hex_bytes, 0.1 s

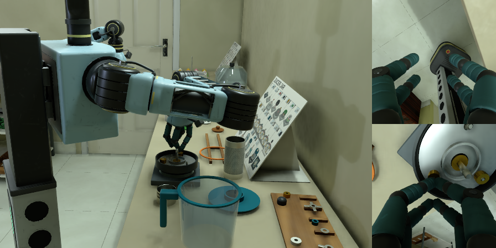R -20 435 1122, -11 99 10, -67 0 -74, 0, tips 19 -4 131, 19 7 131, -19 4 131, -19 -7 131. L -271 306 1442, 0 100 0, 85 0 -53, 42, tips 18 29 131, 19 -29 131, -19 -29 131, -19 29 131. Base. Camera 521, 1 31 95, 100 -2 0

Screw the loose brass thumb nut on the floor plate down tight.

80882A7FC79781259DFFF8008008008008008008008008008007F28018008008008008008009E7800800800800800800800800800800800800800800800
